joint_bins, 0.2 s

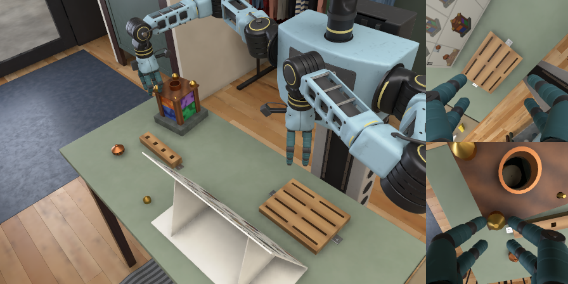R joints 77 113 -80 105 -85 86 94, 293 -571 167, 2 0 -100, 22 98 0, 27, tips 19 -21 131, 19 22 131, -19 21 131, -19 -21 131. L joints 98 29 -75 135 -71 98 -33, 252 51 251, 0 0 -100, -78 -63 0, 79, tips 19 48 131, 19 -48 131, -19 -48 131, -19 48 131. Torso joints 730. Base. Camera 802 453 895, -43 -60 -67, -75 65 -10

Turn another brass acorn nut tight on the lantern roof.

128 128 127 127 128 127 128 62 128 128 128 128 128 128 128 128 128 128 128 128 128 128 128 128 128 128 128 182 128 128 128 128 128 128 128 128 128 128 128 128 128 128 128 128
